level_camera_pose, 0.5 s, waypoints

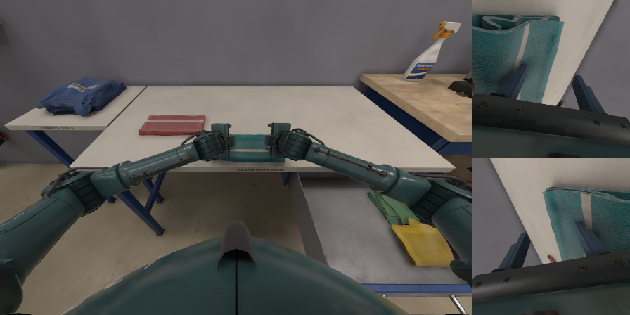R 131 379 479, -11 52 85, -2 85 -53, 75. L -30 380 477, 21 51 83, 0 -85 53, 74. Base. Head 0 46. Camera 1257, 0 72 70, 100 0 0
R533595370489552585498585447075 L492595369521551583500415553074 B500500500 E500500

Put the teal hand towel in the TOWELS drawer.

R533595361489552584498585447075 L492595360521552583500415553074
